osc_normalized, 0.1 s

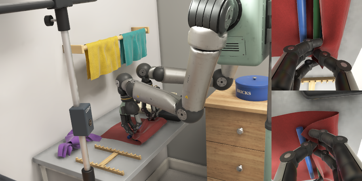R 497 -66 808, -10 1 -100, -100 0 10, 0, tips 0 -7 145, 23 -6 143, 0 9 149, -23 -3 144. L 495 98 805, -10 0 -100, -99 -2 10, 0, tips 0 2 143, 23 1 144, 0 -13 148, -23 3 143. Base. Camera -245 1092 1393, 55 -78 -31, -83 -55 -9

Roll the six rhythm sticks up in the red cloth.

[0.000, 0.000, 0.000, 0.000, 0.000, 0.000, 1.00, 0.000, -0.048, 0.020, 0.000, 0.044, 0.011, 0.000, 0.042, 0.010, 0.000, 0.041, 0.011, 0.000, 0.000, 0.000, 0.000, 0.000, 0.000, 1.00, 0.000, 0.046, 0.016, 0.000, -0.039, 0.010, 0.000, -0.031, 0.009, 0.000, -0.038, 0.009, 0.000, 0.000, 0.000]
